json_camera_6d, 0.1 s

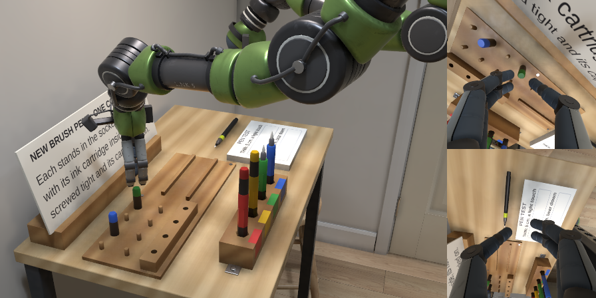R 51 -152 1231, -1 88 47, 100 5 -7, 30, tips 0 -24 145, 12 23 147, -12 23 146. L -170 47 988, 2 92 39, -27 -37 89, 24, tips 0 21 145, 12 -20 147, -12 -20 147. Base. Camera 585, 1 -88 -47
{"right": {"position": [0.051, -0.152, 1.231], "rotation": [0.083, -0.464, 0.882, 0.997, 0.046, -0.069], "gripper": 0.030, "thumb": [0.000, -0.024, 0.145], "index": [0.012, 0.023, 0.147], "middle": [-0.012, 0.023, 0.146]}, "left": {"position": [-0.170, 0.047, 0.988], "rotation": [-0.963, 0.122, -0.240, -0.269, -0.374, 0.887], "gripper": 0.024, "thumb": [0.000, 0.021, 0.145], "index": [0.012, -0.020, 0.147], "middle": [-0.012, -0.020, 0.147]}, "base": [0.000, 0.000, 0.000]}

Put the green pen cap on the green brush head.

{"right": {"position": [0.051, -0.152, 1.231], "rotation": [0.083, -0.464, 0.882, 0.997, 0.046, -0.069], "gripper": 0.030, "thumb": [0.000, -0.024, 0.145], "index": [0.012, 0.023, 0.147], "middle": [-0.012, 0.023, 0.146]}, "left": {"position": [-0.170, 0.060, 0.995], "rotation": [-0.963, 0.119, -0.242, -0.269, -0.378, 0.886], "gripper": 0.024, "thumb": [0.000, 0.021, 0.145], "index": [0.012, -0.021, 0.147], "middle": [-0.012, -0.021, 0.147]}, "base": [0.000, 0.000, 0.000]}
